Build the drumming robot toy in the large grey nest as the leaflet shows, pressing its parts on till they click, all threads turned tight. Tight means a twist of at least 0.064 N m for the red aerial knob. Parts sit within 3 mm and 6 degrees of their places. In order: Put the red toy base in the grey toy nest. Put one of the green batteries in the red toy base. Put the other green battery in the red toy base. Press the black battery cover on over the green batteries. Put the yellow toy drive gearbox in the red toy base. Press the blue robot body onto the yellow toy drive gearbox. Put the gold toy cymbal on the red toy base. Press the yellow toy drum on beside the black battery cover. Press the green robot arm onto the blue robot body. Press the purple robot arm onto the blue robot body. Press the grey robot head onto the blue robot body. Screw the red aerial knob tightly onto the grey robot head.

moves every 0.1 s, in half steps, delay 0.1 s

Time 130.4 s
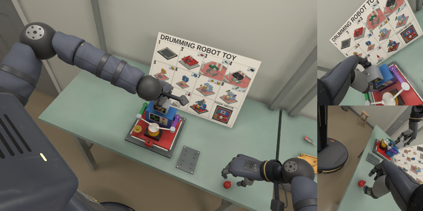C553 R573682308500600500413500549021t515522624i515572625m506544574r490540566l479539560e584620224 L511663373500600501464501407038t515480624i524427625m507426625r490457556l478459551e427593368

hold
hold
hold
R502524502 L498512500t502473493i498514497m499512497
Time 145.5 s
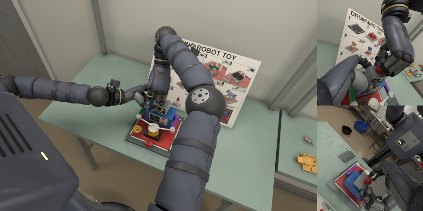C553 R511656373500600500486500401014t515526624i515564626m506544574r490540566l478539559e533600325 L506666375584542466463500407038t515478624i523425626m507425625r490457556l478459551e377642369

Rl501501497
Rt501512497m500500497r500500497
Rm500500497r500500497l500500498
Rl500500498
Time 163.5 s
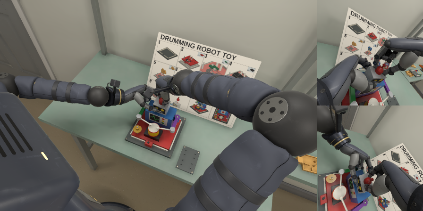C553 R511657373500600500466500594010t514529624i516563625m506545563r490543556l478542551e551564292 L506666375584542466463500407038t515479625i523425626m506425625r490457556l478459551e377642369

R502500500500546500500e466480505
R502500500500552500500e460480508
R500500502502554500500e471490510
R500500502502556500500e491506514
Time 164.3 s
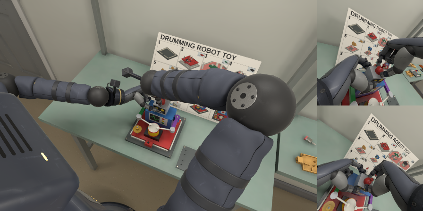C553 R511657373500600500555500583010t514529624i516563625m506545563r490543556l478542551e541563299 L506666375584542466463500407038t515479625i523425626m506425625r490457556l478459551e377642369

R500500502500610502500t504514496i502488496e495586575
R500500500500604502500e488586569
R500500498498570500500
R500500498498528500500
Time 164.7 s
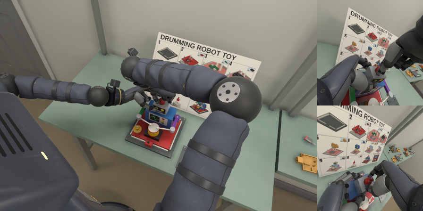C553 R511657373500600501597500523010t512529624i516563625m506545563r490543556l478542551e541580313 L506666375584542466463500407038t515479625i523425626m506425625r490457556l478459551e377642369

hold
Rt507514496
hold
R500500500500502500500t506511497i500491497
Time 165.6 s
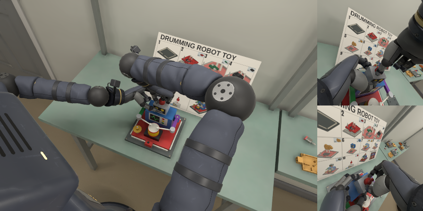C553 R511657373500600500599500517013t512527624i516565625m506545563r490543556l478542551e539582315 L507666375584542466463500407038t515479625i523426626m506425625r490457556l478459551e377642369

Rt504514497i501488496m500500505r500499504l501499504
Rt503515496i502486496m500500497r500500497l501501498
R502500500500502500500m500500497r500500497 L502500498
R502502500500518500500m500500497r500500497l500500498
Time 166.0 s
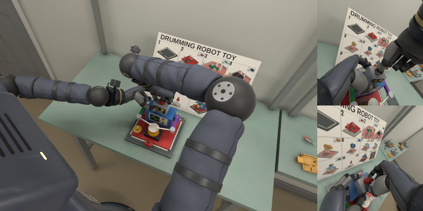C553 R511657373500600500599500517010t513529624i516563625m507544570r490541562l479540557e539582315 L507666375584542466463500407038t515479625i523426626m506425625r490457556l478459551e377642369

R502508500500536500500m500500497r500501497l500500498
R500512500500544500500l500500498
R500514498500548500500m500500497r500501497l500501498
R500514498500548500500
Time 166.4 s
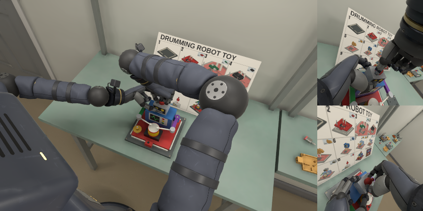C553 R511657373500600501600500496009t511529624i516563625m507544567r490541559l479540554e536584318 L507666375584542466463500407038t514479625i523426626m506425625r490457556l478459551e377642369

R500510498500546502500m500501497r500501498l500501498
R500510498498530502500
hold
Rt509514497r500501499l500501499
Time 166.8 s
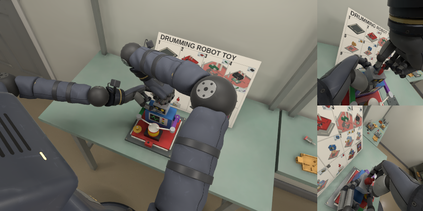C553 R511658373500600501594500467009t509530623i517562625m507544563r490542557l478541551e533587321 L507666375584542466463500407038t514479625i523426626m506425625r490457556l478459551e377642369

hold
hold
R500506500 L502500498
R500500500t508511498i500491498 L500500500t502480495i499511498m500510498
Rt503504499i500496499 Lt501492498i500504499m500504499
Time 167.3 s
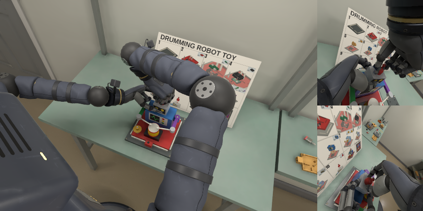C553 R511657373500600500594500466009t509530623i517563625m507545563r490543556l478542551e533588321 L506666375584542466463500407038t514479625i523426626m506425625r490457556l478459551e377642369

R500500500t499499500i500501500 Lt500501500i500499500m500499500
Rt500498500i501502500 Lt500502500i500498500m500498500
R500500500t500497500i500503500 Lt500503500i500497500m500497500
Rt500496500i500504500 Lt500504500i500496500m500496500
Rt500497500 Lt500510500i500492500m500492500r500500503l500501501
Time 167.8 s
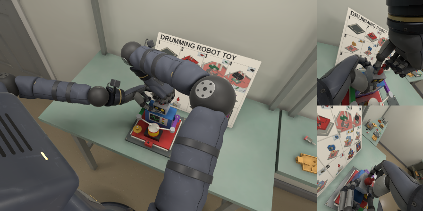C553 R511657373500600500594500466013t509527624i517565625m507545563r490543556l478542551e533588321 L507666374584542466463500407044t514482624i523423626m507422625r490457556l478459551e377642369

Lt500508500i500495500m500495500r500500504l501502505
Lr500501503l501501504
Lr500502506l501501506
R500498500 L496498499t501500500r500501504
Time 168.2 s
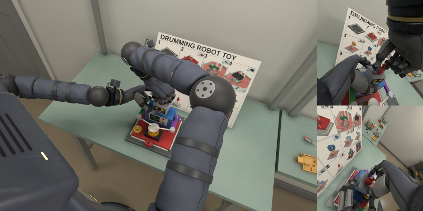C553 R511657373500600500594500466017t508524624i517568625m507545563r490543556l478542551e533588321 L507666375584542466463500407058t514490624i523417626m507417625r490458560l478460554e377642369

R500476500 L476488507l500501504
R500452498t502499500m500499502r500499502l500499501 L451476521r500500502l500500502
R509432496t504499500i499501500m500499506r500498504l500499503 L427468530l500500502
R518426491t505499501i499502500l501498506e504452472 L414468531
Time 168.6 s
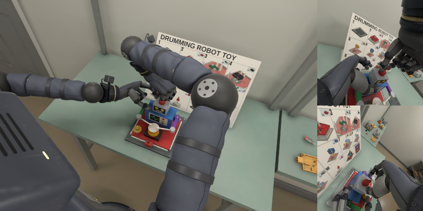C553 R512649373500600500594500466017t510524624i517568625m507544565r490542557l478541552e533584319 L497662378584542466463500407058t515490624i523417626m507417625r490459565l478461559e368636367

R531436488t504500501m500500506r500499506l501499504e503444466 L418474532r500501501
R538452483m500500506r500499505e513456466 L429480526
R534468484t502500500i499501500l501499503 L447488522r500501501
R526478491r500500502 L464492517
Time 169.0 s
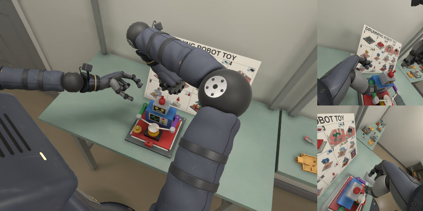C553 R518638370500600500594500466018t514523624i516570625m507543572r490540563l478540556e535576313 L483657384584542466463500407058t515490624i523417626m507417625r490460566l478461560e357628362

R513488497r500500502 L480496510
R504496499r500500502l500500502
hold
hold
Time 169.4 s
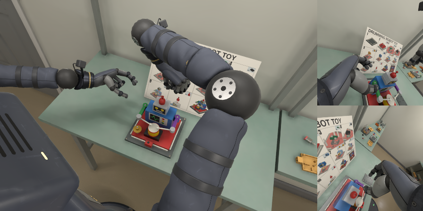C553 R520636370500600500594500466019t515523624i515570625m507543574r490540566l479539559e537574311 L479657385584542466463500407058t515490624i523417626m507417625r490460566l478461560e353623360

hold
hold
hold
hold
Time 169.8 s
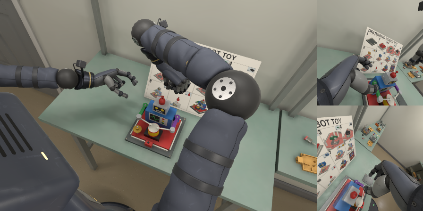C553 R521636370500600500594500466019t515523624i515570625m507543574r490540566l479539559e537574311 L479657385584542466463500407058t515490624i523417626m507417625r490460566l478461560e353623360

hold
hold
hold
hold
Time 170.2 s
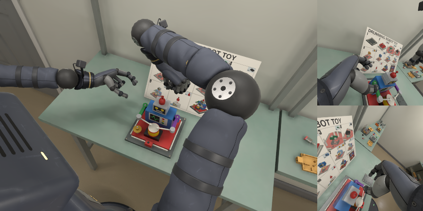C553 R520636370500600500594500466019t515523624i515570625m507543574r490540566l479539559e537574311 L479657385584542466463500407058t515490624i523417626m507417625r490460566l478461560e353623360

done
